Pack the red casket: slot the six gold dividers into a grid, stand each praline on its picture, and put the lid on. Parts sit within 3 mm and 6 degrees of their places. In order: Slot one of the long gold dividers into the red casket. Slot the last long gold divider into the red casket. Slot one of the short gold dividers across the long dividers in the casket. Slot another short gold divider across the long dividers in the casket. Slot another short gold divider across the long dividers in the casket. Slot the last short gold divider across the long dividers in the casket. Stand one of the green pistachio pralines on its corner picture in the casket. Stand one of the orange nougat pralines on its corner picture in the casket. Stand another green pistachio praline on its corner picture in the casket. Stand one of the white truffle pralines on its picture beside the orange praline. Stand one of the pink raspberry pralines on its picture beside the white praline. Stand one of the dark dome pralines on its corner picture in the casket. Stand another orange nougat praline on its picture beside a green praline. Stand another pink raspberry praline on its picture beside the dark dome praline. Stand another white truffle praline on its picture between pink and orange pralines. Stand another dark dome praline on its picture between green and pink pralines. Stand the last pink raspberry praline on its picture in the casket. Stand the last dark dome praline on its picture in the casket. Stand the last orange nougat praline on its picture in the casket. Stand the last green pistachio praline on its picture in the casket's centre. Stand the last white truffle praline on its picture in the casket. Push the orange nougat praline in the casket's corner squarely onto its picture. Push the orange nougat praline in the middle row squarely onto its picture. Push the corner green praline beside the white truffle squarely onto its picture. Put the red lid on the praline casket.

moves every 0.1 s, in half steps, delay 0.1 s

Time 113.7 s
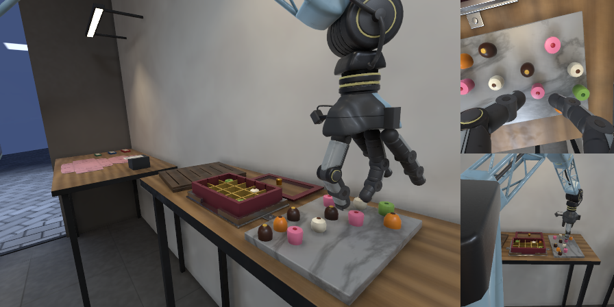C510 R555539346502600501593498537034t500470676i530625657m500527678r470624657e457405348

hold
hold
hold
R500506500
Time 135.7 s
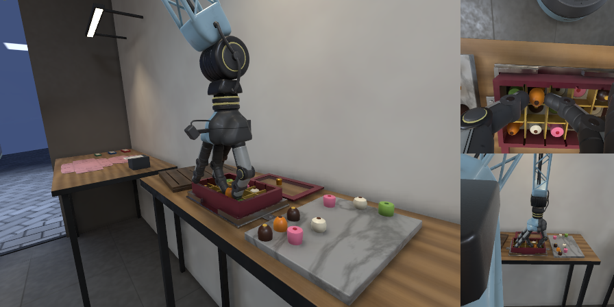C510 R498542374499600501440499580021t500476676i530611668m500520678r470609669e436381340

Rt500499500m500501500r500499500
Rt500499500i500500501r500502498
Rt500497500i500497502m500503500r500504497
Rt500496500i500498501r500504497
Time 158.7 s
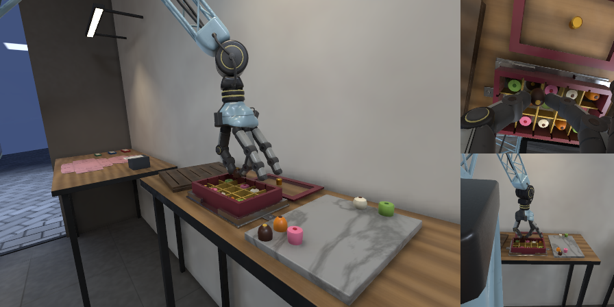C510 R503537400501600499570499429018t500479676i530609669m500521678r470609669e424382393

R498508503
hold
hold
hold
R500506500
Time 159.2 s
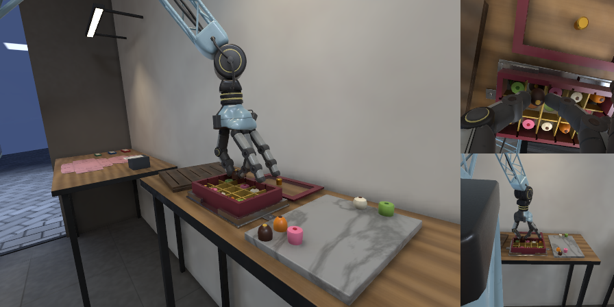C510 R502539401501600499571499429018t500479676i530609669m500521678r470609669e424383394

R500512500
R500516500
R500514500
R499510502
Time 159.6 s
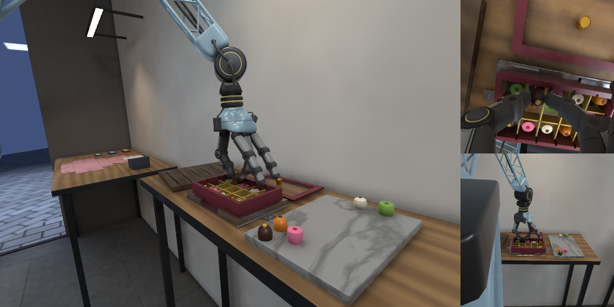C510 R502541401501600499571499429018t500479676i530609669m500521678r470609669e425384394

R499506502t500502499m500496499
R500504500t500501500m500499500
Rt500499500m500501500
hold
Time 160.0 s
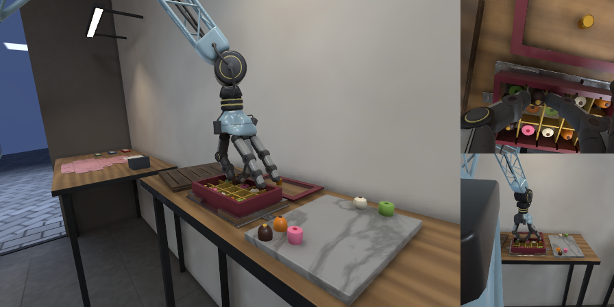C510 R502542402501600499571499429019t500479676i530609669m500521678r470609669e426385395

Rt500499500m500501500
Rt500499500m500501500
Rt500497500m500503500
Rt500496500i500505497r500505497
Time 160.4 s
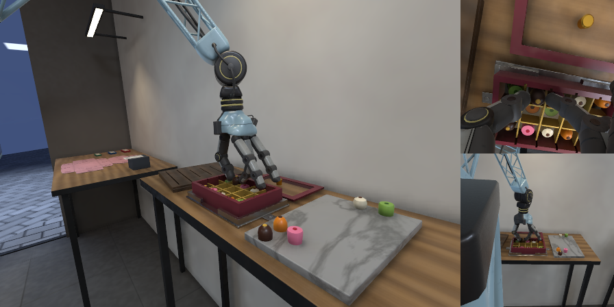C510 R502542401501600499571499429022t500478676i530609669m500523679r470609669e426385395

Ri500510493m500501500r500510493
Ri500511491r500512491
Rr500510492
Ri500506495
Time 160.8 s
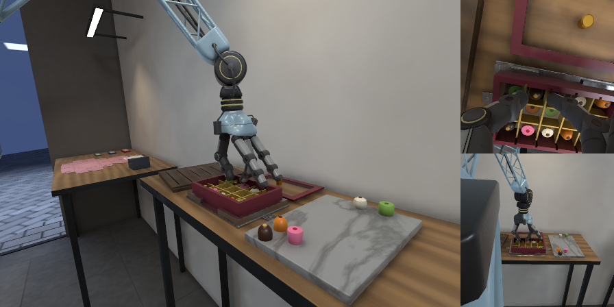C510 R502542401501600499571499429027t500474676i530618663m500525679r470617663e426385395

Ri500504496r500504497
Ri500503498
Rr500501499
Ri500504496
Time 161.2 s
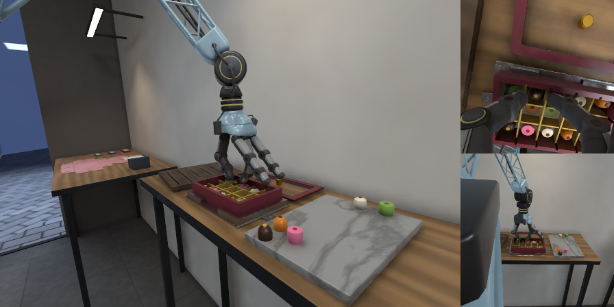C510 R502542401501600499571499429027t500474676i530622659m500524679r470624657e426385395

R500492500t500498499i500503497m500502499
R500476497t500497499i500503497m500503499
R507468478500496500500t500497500i500504497
R518470446500488500500m500502500
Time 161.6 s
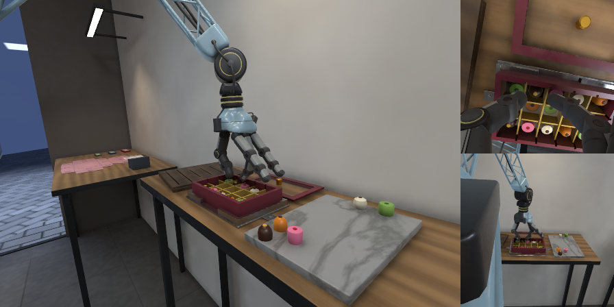C510 R502539401501600499571499429031t500472676i530622659m500526678r470624657e425384394

R529482414500472500500i500502498
R534490398500450500500
R535496394500432500500
R535500394500422500500
